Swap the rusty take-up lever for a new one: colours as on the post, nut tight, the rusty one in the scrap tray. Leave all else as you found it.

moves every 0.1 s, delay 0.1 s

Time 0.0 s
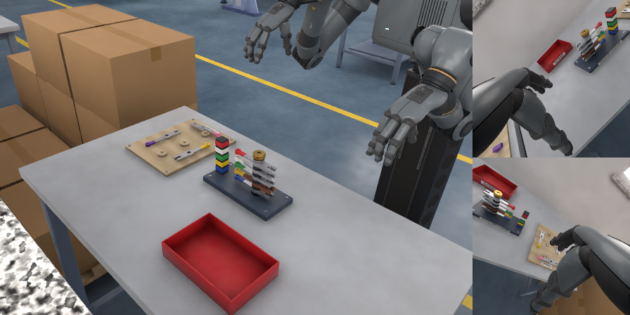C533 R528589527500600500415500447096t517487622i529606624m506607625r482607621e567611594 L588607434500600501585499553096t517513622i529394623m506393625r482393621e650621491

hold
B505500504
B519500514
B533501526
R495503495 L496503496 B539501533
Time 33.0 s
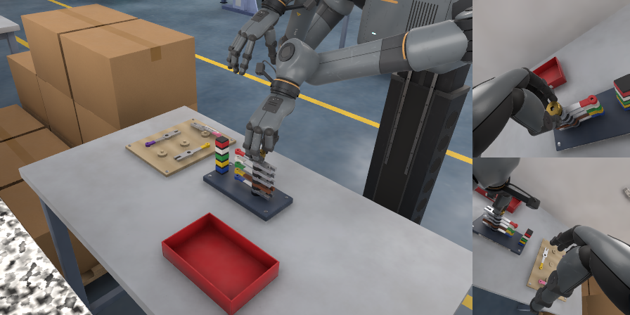C533 R517589506499600500420500439096t517487622i529606623m506607625r482607621e549610576 L518620447500600500548500588021t516473623i525433624m506436624r487458557e608544422

L497499500499443500500e464517538
L497500500500443500500
L497500499500443500500t505483495i500505498r500499499e470513544
L498500499500444500500e471499548
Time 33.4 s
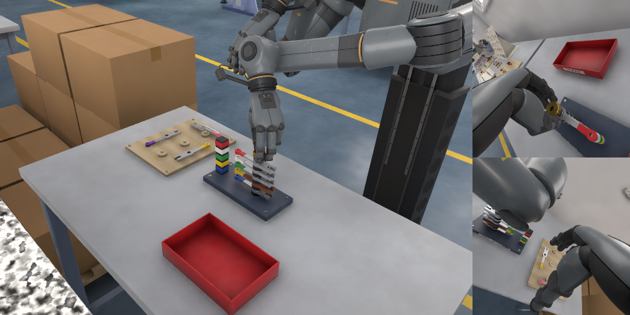C533 R517589506499600500420500439096t517487622i529606623m506607625r482607621e549611576 L517620447500600500466500594021t515472623i525433624m506436624r487458557e594552437

L498500499500453500500e476490546
L498499499500464500500
L498499498501479500500
L499499498t504486496i499508499m500508497
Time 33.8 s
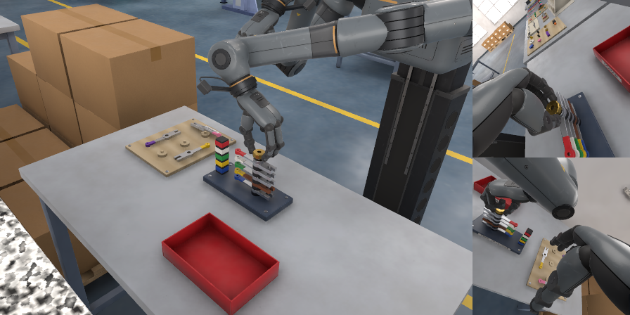C533 R517589506499600500420500439096t517487622i529606623m506607625r482607621e549611576 L517620447501600499418501557021t516471623i525432624m506435625r486457556e584552455

hold
L499499498500500501500
hold
hold
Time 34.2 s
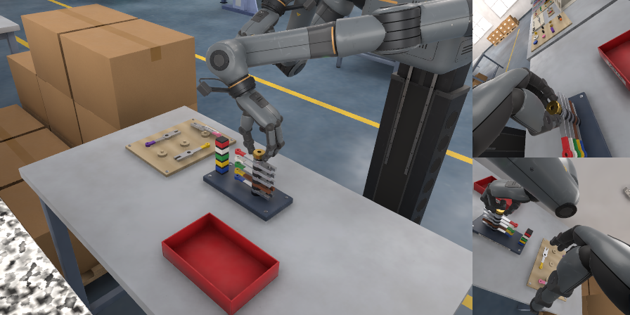C533 R517589506499600500420500439096t517487622i529606623m506607625r482607621e549611576 L517620447500600499416501554021t517471623i525432625m506435624r486457556e583552457

L500500499500500500500
hold
hold
hold
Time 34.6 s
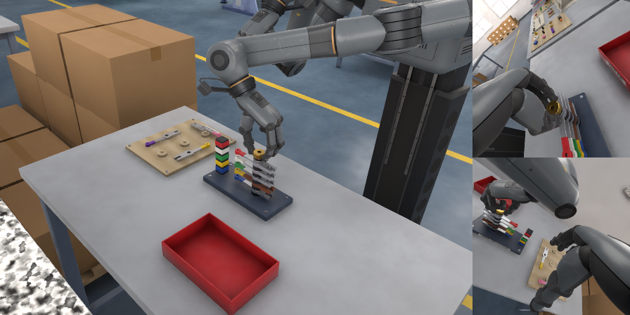C533 R517589506500600500420500439096t517487622i529606623m506607625r482607621e549611576 L517620447500600498416501554021t517472623i525432625m506435624r486457556e583552457

Li499507498
L499500498t502493498i500503499m500503499
L499499497501501500500t500501500i500499500m500499500
L499499497501502500500
L499499497501504500500t500501500i500498500m500498500
L500500499501513500500t500501500i500497500m500498500
L500500500501524500500t500503500i500496500m500497500
